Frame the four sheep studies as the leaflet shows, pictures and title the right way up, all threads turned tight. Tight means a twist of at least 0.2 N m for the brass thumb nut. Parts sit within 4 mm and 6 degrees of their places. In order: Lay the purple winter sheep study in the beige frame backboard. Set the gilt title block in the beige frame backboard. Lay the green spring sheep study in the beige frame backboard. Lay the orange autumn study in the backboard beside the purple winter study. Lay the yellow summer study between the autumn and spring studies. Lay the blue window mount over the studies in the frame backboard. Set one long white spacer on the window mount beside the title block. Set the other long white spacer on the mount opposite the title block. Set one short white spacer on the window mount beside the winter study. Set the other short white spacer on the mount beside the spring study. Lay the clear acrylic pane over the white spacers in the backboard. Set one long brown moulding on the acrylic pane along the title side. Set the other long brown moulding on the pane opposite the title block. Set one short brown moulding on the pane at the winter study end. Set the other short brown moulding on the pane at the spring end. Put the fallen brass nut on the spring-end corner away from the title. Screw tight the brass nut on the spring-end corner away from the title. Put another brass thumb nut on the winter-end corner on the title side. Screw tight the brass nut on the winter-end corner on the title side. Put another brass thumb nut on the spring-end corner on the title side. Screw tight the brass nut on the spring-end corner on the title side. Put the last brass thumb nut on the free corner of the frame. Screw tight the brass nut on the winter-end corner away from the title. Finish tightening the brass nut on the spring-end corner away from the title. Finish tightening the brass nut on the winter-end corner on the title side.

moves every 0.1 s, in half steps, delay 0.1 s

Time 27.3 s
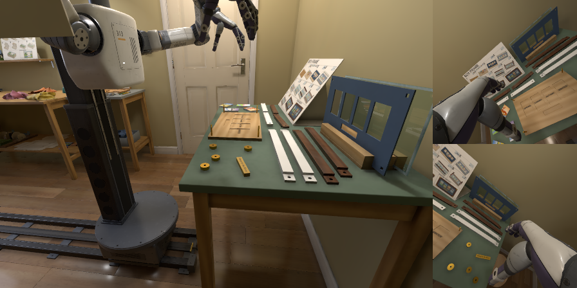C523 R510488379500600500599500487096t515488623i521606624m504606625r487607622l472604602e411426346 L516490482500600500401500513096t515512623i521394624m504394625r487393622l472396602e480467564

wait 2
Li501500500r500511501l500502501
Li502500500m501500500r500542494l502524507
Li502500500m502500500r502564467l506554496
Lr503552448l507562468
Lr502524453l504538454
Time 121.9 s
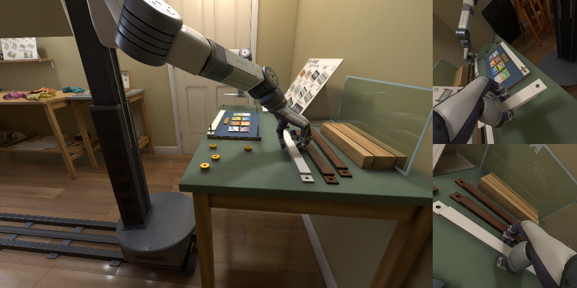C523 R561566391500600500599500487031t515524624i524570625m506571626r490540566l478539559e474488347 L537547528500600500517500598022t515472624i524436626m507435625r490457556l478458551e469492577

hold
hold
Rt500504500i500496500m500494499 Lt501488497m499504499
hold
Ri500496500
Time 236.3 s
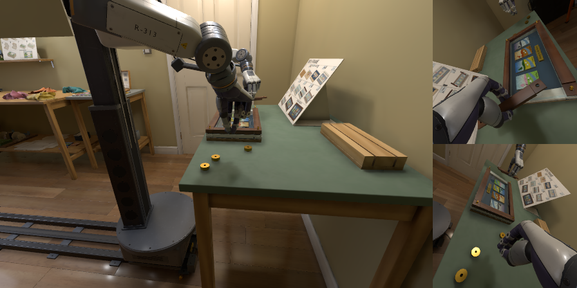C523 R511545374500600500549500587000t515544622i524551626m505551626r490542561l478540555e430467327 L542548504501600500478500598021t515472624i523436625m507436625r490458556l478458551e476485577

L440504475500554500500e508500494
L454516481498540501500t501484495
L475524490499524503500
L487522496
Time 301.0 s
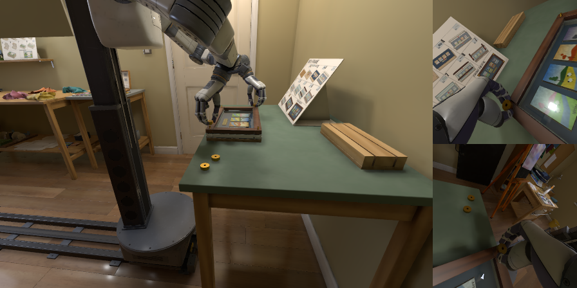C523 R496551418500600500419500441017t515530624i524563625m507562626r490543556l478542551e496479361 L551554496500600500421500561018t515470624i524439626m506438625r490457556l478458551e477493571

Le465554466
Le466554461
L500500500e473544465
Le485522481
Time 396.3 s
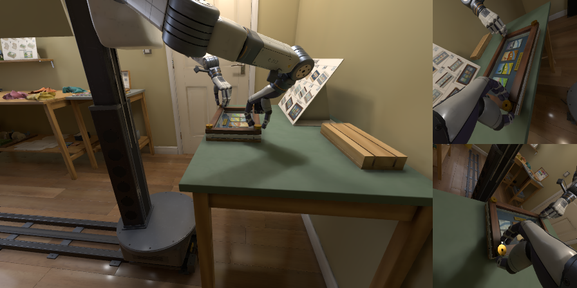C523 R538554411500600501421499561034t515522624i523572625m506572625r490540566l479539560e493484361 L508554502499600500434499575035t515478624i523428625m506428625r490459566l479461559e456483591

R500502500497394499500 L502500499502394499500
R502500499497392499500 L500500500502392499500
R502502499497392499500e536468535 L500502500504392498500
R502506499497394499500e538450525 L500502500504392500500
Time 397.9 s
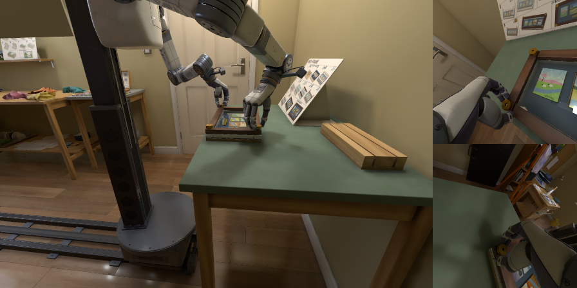C523 R538555411500600501419500442026t515526624i523567625m506567625r490540566l479539560e507475375 L508555502500600500432500427027t515475624i524433625m506433625r490459566l479461559e445521552

Rt500504500i500495500m500495500 Lt500497500i500506500m500505500
Rt500499500i500495500m500495500 Lt500497501i500501500m500501500
Rt500505498i500498499m500498499 Lt500496500
Rt501514496i499495498m500495497r500500498l500500498 Lt500495499i499505499m500504498
Rt502522493i499493497m499492496r500500497l501500497 Lt501488496i498509497m500509496r500500497l500499498
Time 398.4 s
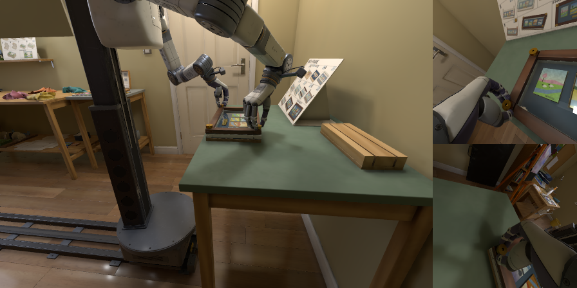C523 R538555411500600501419500442020t515527625i524562626m506563626r490540566l479539560e507475375 L508555502500600500432500427021t516472625i524436626m506436626r490459566l479461559e445521552

R500500500498502501500i499492497 L500500500500502500500t501482494i498513496m500512495l501500497
R500500500500536500500i499491497m499491496r500500497l501501497 L498500501500536500500l501500497e502480544
R498500501500578500500r500500497 L498500501500578500500t501481494r500500497l501500497
R498500501500602500500l500500498e480514474 L499500503500602500500
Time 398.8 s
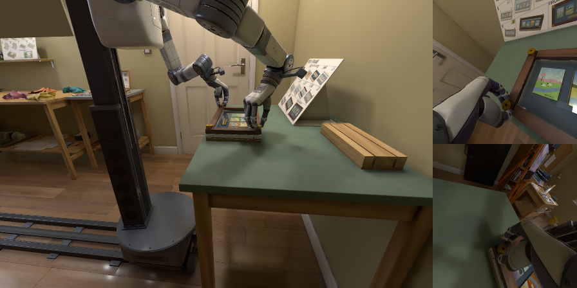C523 R538555411500600500413500450017t515530624i524563625m506563625r490540563l479540557e507476375 L508555502500600500425500434018t515470624i524438625m506438625r490459563l479461557e446519556

R498500501500608500500r500500497l500500498 L498500501500608500500r500500497l500500498
R497500499500610500500e466508448 L498500501498608501500r500500497l500500498e510408607
R498500501502608499500r500501497l500501498 L498500501498608501500
R498500501502608499500 L498500501498608501500r500499497l500499498
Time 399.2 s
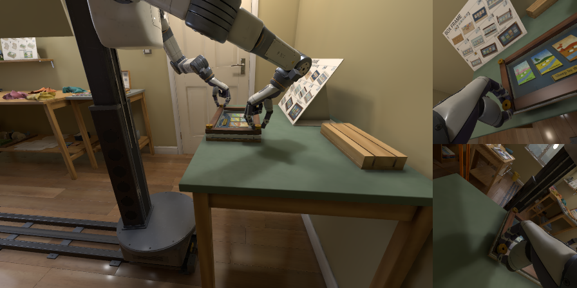C523 R538555411500600499403500525017t515530624i524562625m506562625r491540559l479540554e501478367 L508555502500600501400500505017t516471624i524439625m507438625r490460560l479461554e447503579

R498500501502608499500e437502427 L496502502498608501500
R498500501503598501500m500492497r499501499l500501498 L496500502498598501500
R498500501502586499500 L497500504498586501500t502481494r499499499l500499499
R498500501502578499500 L499500503498578501500
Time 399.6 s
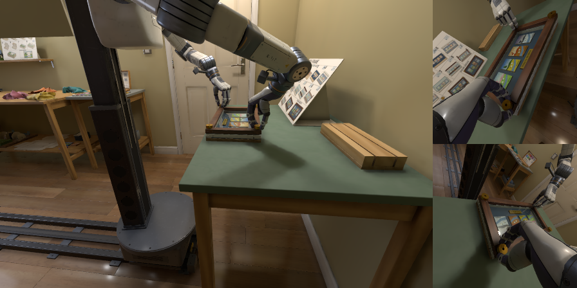C523 R538555411499600500449500586017t515530624i524562625m506562625r490541557l479541552e490479353 L508555502500600501432499573017t515470624i524439625m507438625r491459557l479460552e454485591

R498500501502576499500r500501499e451484453 L498500501498576501500e575432497
R498500501500574500500 L499502503499574503500e581434487
R498500501500574500500 L500502504501574502500
R498500501499572498500 L499500503501570502500
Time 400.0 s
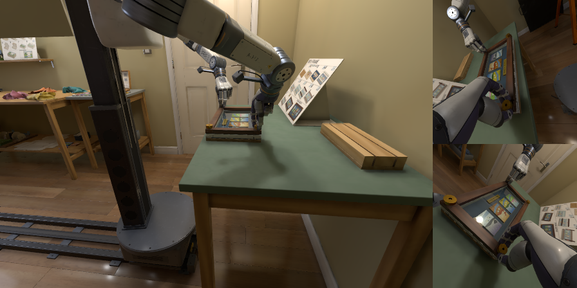C523 R538555411499600500503500600017t514530624i524562625m506562625r490542556l478542551e479476344 L508555502500600500481500598017t515470624i524439625m507438625r490458556l478459551e469472590

R498500501499568498500 L499500503498568501500
R498500501500566500500e470500482 L499500503498566501500e538506469
R498500501500564500500e460522489 L501500502501566502500
R497500504500564500500e454544499 L501500502501566502500
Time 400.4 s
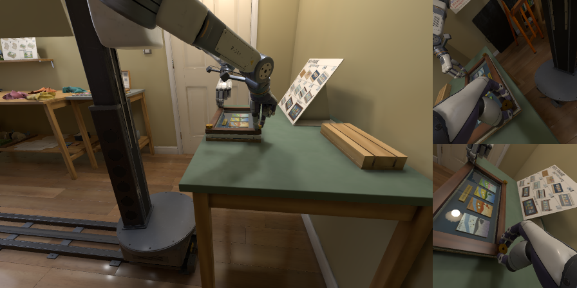C523 R538555411500600500552500586017t514530624i524562625m506563625r490542556l478542551e473474339 L508555502500600499531500595017t516470624i524438626m507437625r490458556l478459551e477471585

R499500503500566500500e450560508 L499500503500566500500
R500500504500576500500t505519494i498491497m500491496r500501499e443584525 L499500503500574500500
R499500503500590500500e445596542 L500500500502588499500
R500500500500602500500 L500500500503600501500
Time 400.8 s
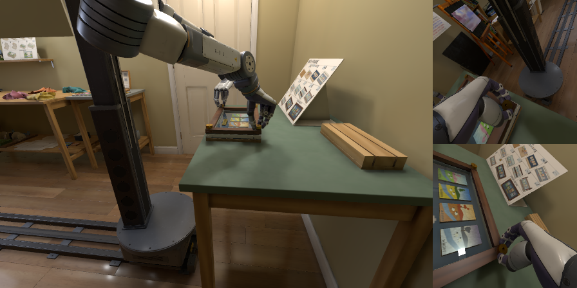C523 R538555411500600500586500551017t514530624i524562625m506563625r490542556l478542551e462486340 L508555502500600499574500568017t515470624i524438626m507438625r490458556l478459551e486472576

R500500500500610500500 L500500500501606502500
R500500500498610501500 L501500502500606500500e549492430
R499500503498610501500 L501500502500606500500
R499500503496610502500e523572614 L500500500502606499500
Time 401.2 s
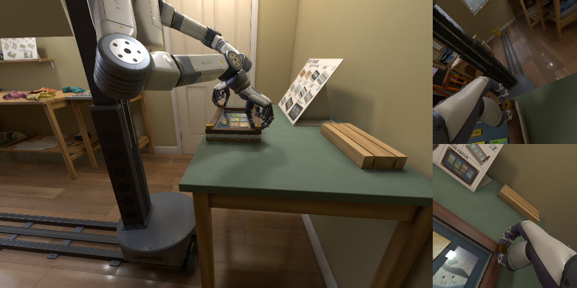C523 R538555411500600502597500476017t516530624i524562625m506562625r490543556l478542551e456506355 L508555502500600499600500498017t516470624i524439625m507438625r490458556l478459551e498472561

R500500500496610502500 L500500500502606499500e535480441
R499500503497588504500 L500500500501606502500
R499498503499548503500 L500498500501606502500
L500498500502586499500m499509497r500499499l500499499
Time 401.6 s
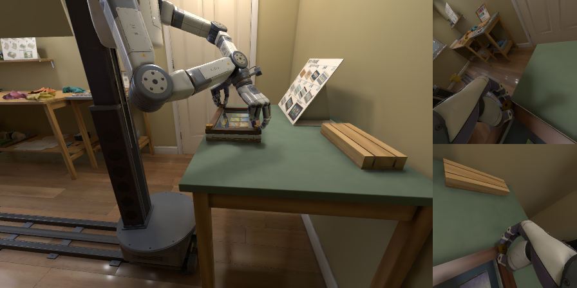C523 R538555411501600501555500416017t516530624i524562625m506562625r490543556l478542551e461518377 L508555503500600500568500427017t516471624i524439625m507438625r490458556l478459551e505468549

L500498500502544499500
L500498500500512500500
hold
L498500501500500500500
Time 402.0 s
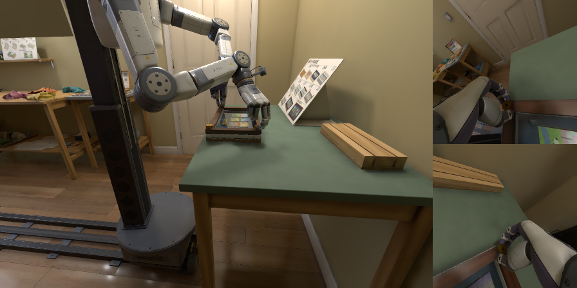C523 R538555411500600501549500413017t516530624i524562625m506562625r490543556l478542551e462519380 L508555502500600500535500406017t516471624i524439625m506438625r490457556l478458551e507466546

hold
hold
R499498503t502519494i498490497m500492497
L497498504
hold
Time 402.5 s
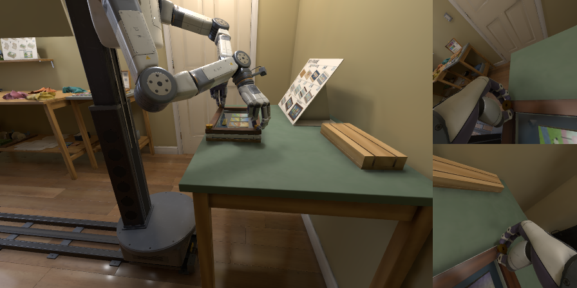C523 R538555411500600501549501413017t516530624i524563625m506563625r490543556l478542551e462519380 L508555503500600500535500406017t516471624i524439625m506438625r490457556l478458551e507466546

hold
R499498503500494500500t501515495i498491497m500493497 L498498501500494500500t500484495i499508498m500506498
R500496500500484500500t500506499i499497499m500497499 L498498501500482500500t500494498i499503499m500502499
R500494500500448500500t500499500i500501500m500501500 L498496501500450500500t500501500i500499500m500499500e494504514
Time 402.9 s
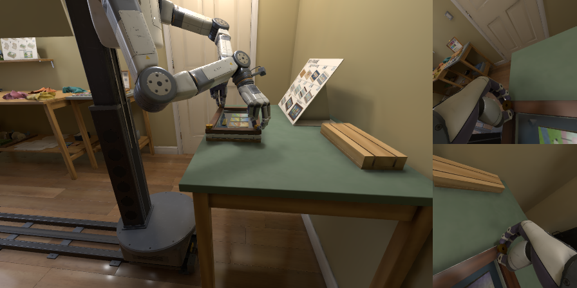C523 R538555411500600500552500415018t516530624i523563625m506563625r490543556l478542551e462519380 L508555503500600500538500407018t516471624i524439626m506438626r490457556l478458551e507466546

R500494500500412500500t500497500i500503500m500503500 L498494501500416500500t500503500i500497500m500497500
R500494500500396500500t500496500i500505500m500505500e477442386 L497494499500398500500t501504500i500495500m500495500
R498498501502394499500t500494500i500507500m500507500r500499502l500499501 L499498498500396500500t500507500i500490500m500491500r500501502l500501501
R497500499502392499500t499495500i500505500r500498506l501498505 L501502502499396498500t500505500i500492500r500502506l501502505
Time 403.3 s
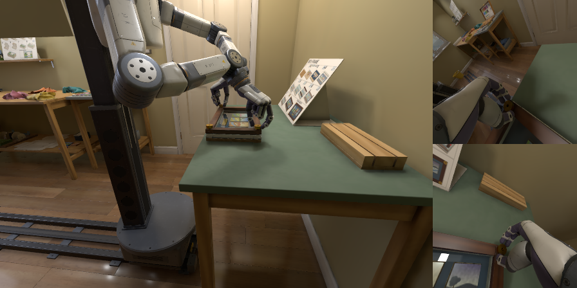C523 R538554411500600500592500461026t516526624i523567625m506567625r490543556l478542551e458511363 L507554502500600501584501446026t516475624i524435626m506434626r490457556l478458551e504469551

R497502499502392499500m500503500r500499504l500499504 L501502502499396498500t499502500i500496500m500496500r500501505l500502504e464512561
R500500500502398499500r500499507l500499503 L501500502498402501500r500501507l501501506
R499500498503404501500l501498503 L500500500497408499500t500499500
R501498497503414501500r500499505l501498503e544416459 L500502500499418498500t500499500r500501504l501501504e458502558
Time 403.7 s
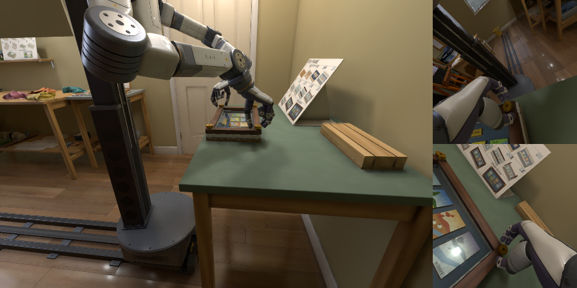C523 R538554412500600499593500537034t515522624i523571625m506571625r490541562l478540555e458494344 L508554503499600501599501517035t515479624i524429626m506428626r490459563l478460556e497472563

R503498496502424499500e553418472 L501500502499426498500r500500502l500500502
R504500495502432499500l500500502e554432488 L500500500499434498500
R502500495501434502500e546452498 L498500501498436501500r500500501l500500501
R503500496501432502500 L500500500498434501500
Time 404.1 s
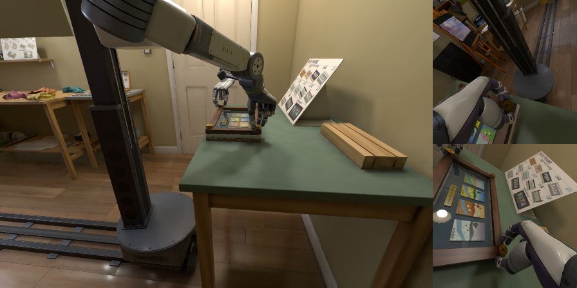C523 R538554412500600500560500580034t515522624i523571625m506571625r490540566l479538558e468479338 L508554503500600501576500565034t515478624i524429626m506428626r490460566l478461559e488472574

R502500499501428502500l500501501 L500500500499432498500
R501500502503420501500 L498500501501424497500
R501498502502408499500 L498500501499412498500e448486547
R501500502500406500500 L500500500499410498500
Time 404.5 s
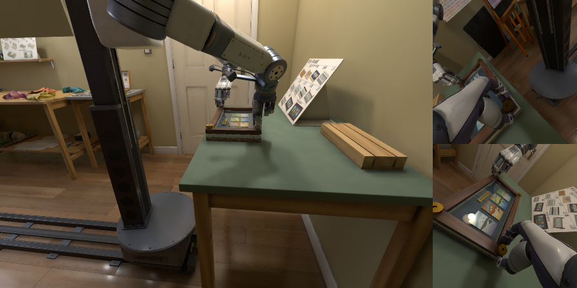C523 R538554411500600500508500600034t515522624i523571625m506571625r490540566l479539560e476478342 L508554503500600501531499595034t515478624i524429626m506428626r490460566l478461560e478472584

R502500499500412500500 L500500500499416498500e453498531
R502500499500418500500 L497500499500422500500e440526524
R500500500498422501500 L496500497500426500500e425554516
R500500500498422501500 L497500499499424498500
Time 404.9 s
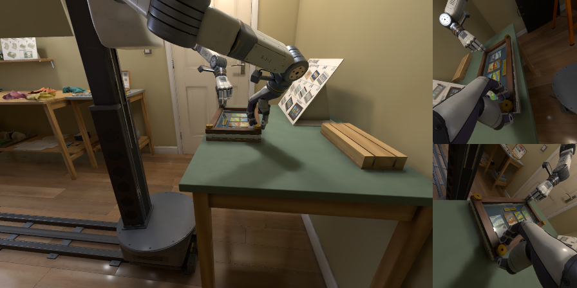C523 R538554411500600501447499585034t515522624i523571625m506571625r490540566l479539560e487481352 L507554502499600501470499595034t515478624i524429626m506428626r490460566l478461560e468472591

R500500500497420499500 L501502502501422497500
R500502500497412499500e552490557 L503500501502414499500
R501502497497402499500 L502500499502404499500
R503500496497398499500 L503500501501400497500
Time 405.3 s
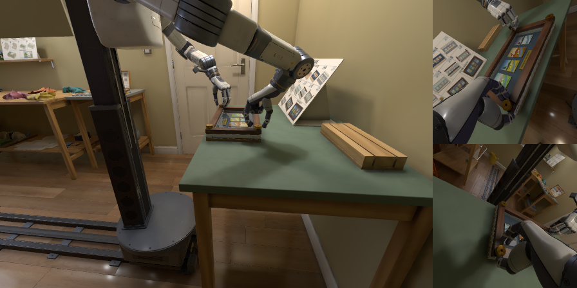C523 R538554412500600501407500538034t515522624i523571625m506571625r490540566l479539560e497480363 L507554502499600500421499562034t515478624i524429626m506428626r490460566l478461560e454485591

R502500499497392499500 L503500501501396497500
R502502499497392499500e530484541 L501500502502396499500
R502506499497394499500e529470530 L500500500502394499500
R501506497497428499500 L499504498504394500500
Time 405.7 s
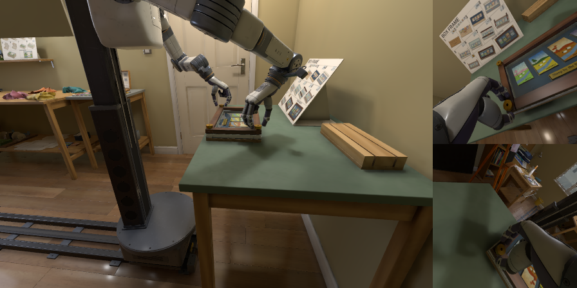C523 R538554412500600502408501461034t515522624i523571625m506571625r490540566l479539560e505478373 L508554503500600498400500491034t515478624i524429626m506428626r490460566l478461560e447502579

R502502499497470499500e511484508 L499506498504398500500
L496506497504428503500
L497502499504470503500m501500500
R498500501 L498502501
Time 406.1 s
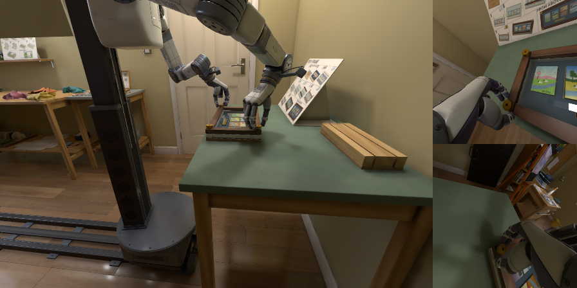C523 R538555411500600500419500441034t515522624i523571625m506571625r490540566l479539560e508474375 L508555502500600499423500436034t515478624i524429626m506428626r490460566l478461560e446518559

hold
L499500498500500500500
L499500498
R501502497
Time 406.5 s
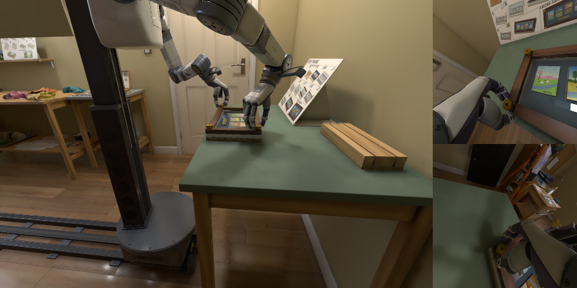C523 R538554411500600500419500441034t515522624i523571625m506571625r490540566l479539560e508474375 L508555503500600500424500435034t515478624i524429626m507428626r490460566l478461560e446518557

R501502497
hold
hold
hold
Rt500505500i500496500m500495500 Lt500495500i500506500m500506500
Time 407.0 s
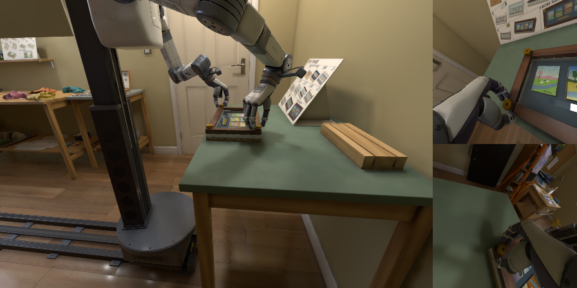C523 R538555411500600500419500441034t515522624i523571625m506571625r490540566l479539560e507474375 L507555503500600500424500436034t515478624i524429626m507428626r490460566l478461560e446518557

hold
Ri500496500m500495500 Lt500495500i499506500m500506500
Rt500504500i500495500m500495500 Lt500496500i499506500m500506500
Rt500499500m500495500 Lt500496500i500502500m500506500
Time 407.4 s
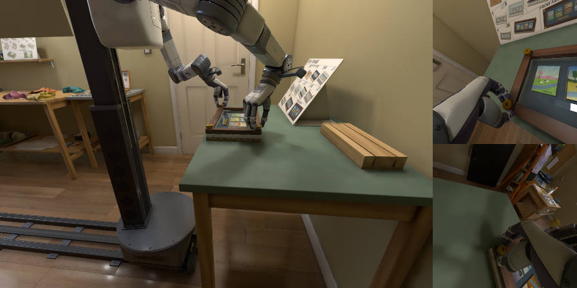C523 R538555411500600500419500441025t515526624i523567625m506566625r490540566l479539560e507474375 L508555503500600500424500436024t516473624i524434626m507435626r490460566l478461560e446518557

Ri500495500m500495500 Lt499496500m500502499
Ri500495500m500495500 Lt500495498i499505498m499504498r500500499l500500499
Ri500495500m500500499 Lt501488497i499509498m499507497r500500497l501500497
Rt500503500i500499500m500498499 Lt501487496i498510497m499508497
Rt501511498i499496499m500495498r500500498l500500499 Lt501485496i498511497m500509496r500500497l501499497
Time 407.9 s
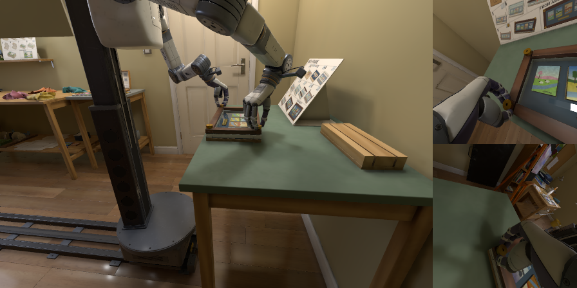C523 R538555411500600500419500441021t515525624i524561626m506562626r490540566l479539560e507474375 L508555503500600500424500436020t515471624i524436626m506437626r490460565l478461559e446518557

Rt501515496i499494497m500492497r500500497l501500497 Lt502484495i498511496m500509496r500500497l501499497
Lt502482494i498512496m500509496
R500500500500518500500t501514497i499492498m500491497r500500497l501501497 L500500500500516500500r500500497l500500498
R500502500500558500500t501513497i499492498r500500497l501500497 L500500500500556500500r500500497l500500498
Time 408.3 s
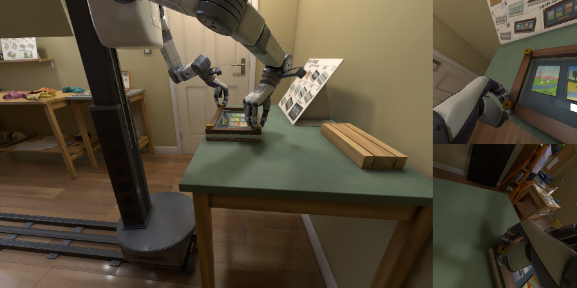C523 R538555411500600500418500442018t515528624i524561625m506561625r490540563l479539557e507474375 L508555503500600500423500436018t515470624i524437626m506438625r490460561l479460555e446518557

R500502500500592500500 L501500502500590500500l500500498e504436599
R500502500500608500500t502515496m499491496r500500497l500500498 L501500502500604500500r500499497l500499498
R502502499500610500500t502517495i498492497m499490496l500500498e470512455 L500500500498606501500
R501502497502608499500t503519494i498491496m499489495r500501497l500500498 L500500500498606501500
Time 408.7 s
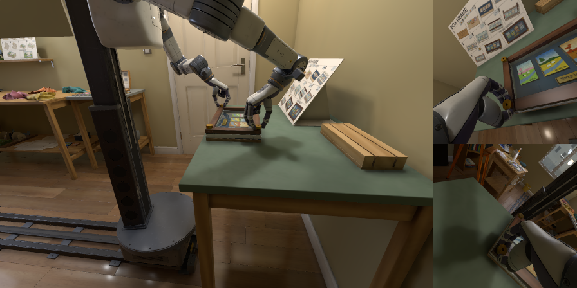C523 R538555411500600500400500506018t514528624i524560625m506561625r491540560l479540554e504477371 L508555503500600501400500496018t516470624i524437626m506438625r490459558l479460552e446507574

R501502497502606499500t503520494l500501498 L498500501498604501500r500499499l500499499
R501500497502604499500i498490497e450502434 L497500499499600503500
R501500497500598500500r499501499 L497500499499596503500
R501500497500588500500 L497500499498586501500r499499499
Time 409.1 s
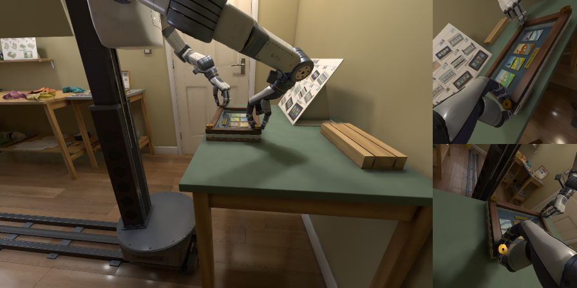C523 R538555411500600500433500574017t515529624i524561625m506561625r491541557l479540552e495479359 L508555503499600501424499565018t516470624i524436626m506438625r490458557l478458551e451489589

R498500496502582499500m500488495r499501499l500501499 L498500501498578501500e559436510
R498502496501578497500 L498500501498576501500
R498502496501574497500 L499500503499572503500
R498500496500572500500t502519494r500502499e458480459 L499500503501570502500
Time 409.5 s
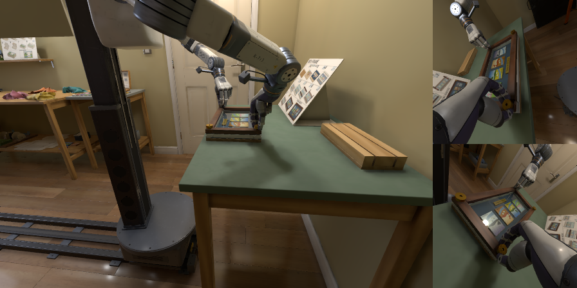C523 R538555411500600500487500599017t515529624i524561626m507561626r490542556l478541551e484478347 L508555503500600500473500596018t516469624i524436626m506438625r490458556l478458551e463476591

R498502496500570500500 L498500501501570502500
R498502496499568498500 L498500501498568501500e541500474
R496502497499564498500 L499500503499564503500
R496502497500562500500e471500483 L499500503501564502500t500483494r500499500
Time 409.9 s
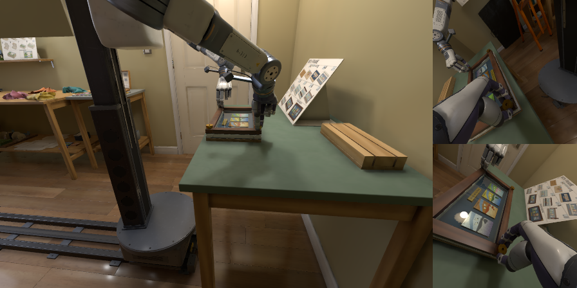C523 R539555411500600500538500593017t515529624i524561626m507561626r490543556l478542551e476474340 L508555503500600499522501598018t516469624i524436626m506437625r490458556l478458551e473474587

R495502498500562500500e460524489 L498500501503564501500
R496502500497564499500e453544497 L498500501503564501500
R496502500497566499500e450560508 L499500503501564502500
R496502500498574501500e442584523 L499500503500572500500
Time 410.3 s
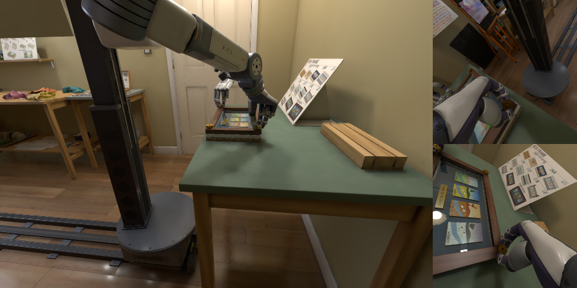C523 R539555411499600501575500566017t515529624i524561626m507561626r490543556l478542551e469478338 L508555502500600500563500577018t515470624i524437626m506437625r490457556l478458551e481475580

R496502500498586501500 L499500503500584500500
R497502499497600499500 L499498503502594499500
R497502499497606499500 L499500503503600501500e556490430
R497500499497608499500 L499500503503604501500
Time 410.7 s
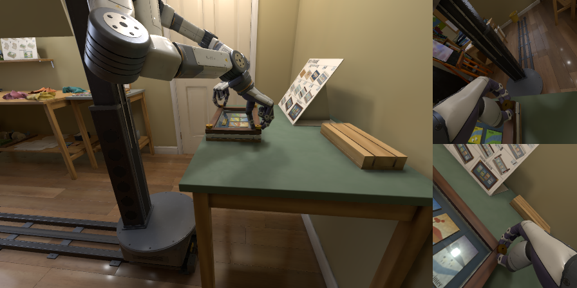C523 R539555411499600501600500506017t515529624i524561626m507561626r490543556l478542551e459495345 L508555503500600499597500525018t514470624i523438625m506438625r490457556l478458551e491476569

R498500501496610500500 L501498502501606502500e549476434
R498500501496610502500 L501498502500606500500
R498500501498610501500 L501498502502604499500e535476446
R497500504496590502500 L501498502502604499500
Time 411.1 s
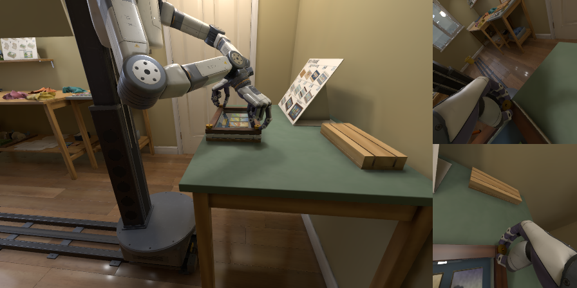C523 R538555411500600502574501432017t516528624i524560625m507560625r490543556l478542551e460512365 L508555503500600499586500449018t514471624i523438625m506438625r490457556l478458551e501472555

R497500504496546502500 L501498502500604500500t503481494i499510497m500508497
L500498500501584502500
R498500501498502501500 L500498500502542499500
L500498500500512500500
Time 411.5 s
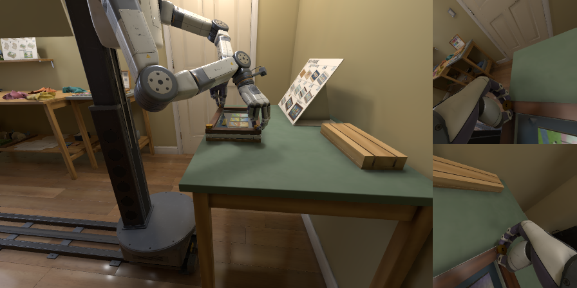C523 R538555411500600501550501413017t516528624i524560625m507560625r490543556l478542551e463518378 L508555503500600500536501407018t515471624i524438625m506438625r490457556l478458551e506468547

hold
hold
R499498503500494500500t501511497i499495498m499493497 L500498500500494500500t501489497i499505498m500504498e502494499
R499498503500482500500t500501500i500499500m500499500 L497496499500482500500t500499500i500501500m500501500
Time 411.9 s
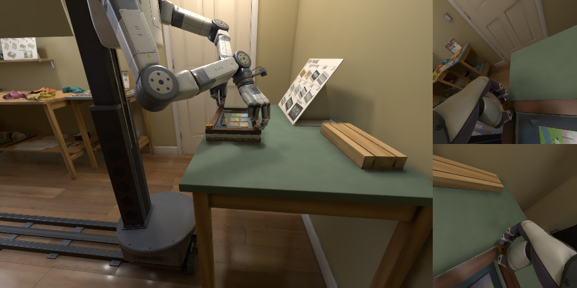C523 R538555411500600500549500413017t516528624i524561625m507560625r490543556l478542551e463518379 L508555503499600500535501406018t515471624i524438625m506439625r490457556l478458551e506467546

R499496503500448500500t500498500i500502500m500502500 L497494499499446498500t500502500i500498500m500498500
R499494503502412499500t499496500i500504500m501504500 L499494498499410498500t500504500i500496500m500496500
R498496501502396499500t499492499i500510499m500511499r500499502l500499501e476440389 L499496498500392500500t501507500i500491500m500491500r500501502l500501501e476520541
R498498501502394499500t499493500i499510500m500511499r500498504l500499503 L498500501500390500500i500492500m500492500r500503503l501502503
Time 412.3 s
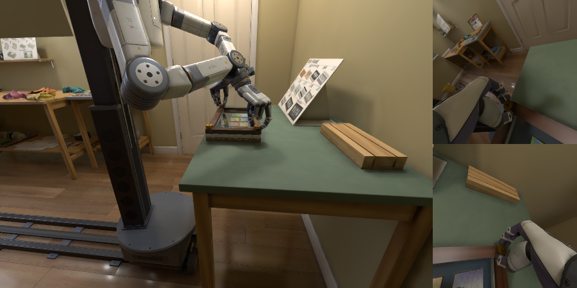C523 R538554411500600500583500445024t516525624i524564626m507564626r490543556l478542551e460514368 L507554503500600500574500432025t515475624i524435626m506435625r490457556l478458551e504469550

R500498500502394499500t500498500i499506500m499507499r500497505l500499503 L500502500498390501500t500502500r500502506l501502506
R500498500502394499500m500501500r500499506l501499505 L500502500497392499500i499499500r500500504l500500504e461514563
R500498500502396499500i500499500 L501500502499396498500r500500503l500500502
R500500500503404501500t500501500r500501504l500500503 L498500501500402500500r500500502l500500502
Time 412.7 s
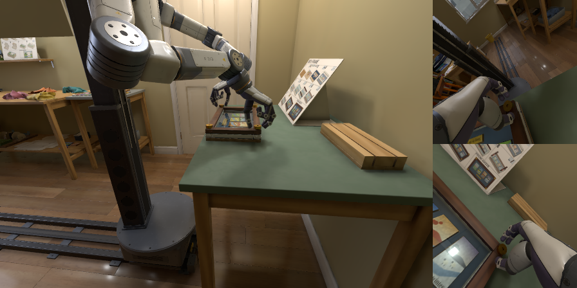C523 R538554411499600499598501519036t515521624i523572626m506572625r490541562l478540555e458498347 L507554503500600501600500506035t515478624i524428626m506428625r490459562l478460556e497473561

R501498497503414501500r500500502l500500502e542418463 L498500501498410501500r500500502e453502562
R504498498502426499500r500500502l500500502e552420473 L499500498497424499500r500500502
R504498495502434499500r500499501e552432487 L500500500499432498500r500500502l500500502
R504500495502436499500r500499501e546452498 L498502501499432498500
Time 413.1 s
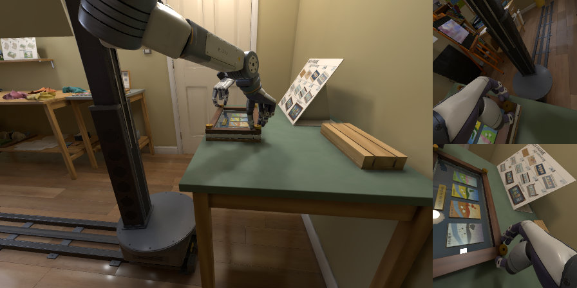C523 R537554412500600499569501572035t515522624i524571625m507572625r490541565l478540558e466481339 L507554503499600501578500563034t515478624i523429626m506428625r490459564l478460558e488473574

R503498496502434499500 L500500500499432498500r500500502
R502498499501432502500l501499501 L499500498497432499500
R501498502501428502500 L498500501499430498500l501501500
R501498502502426499500 L498500501500426500500
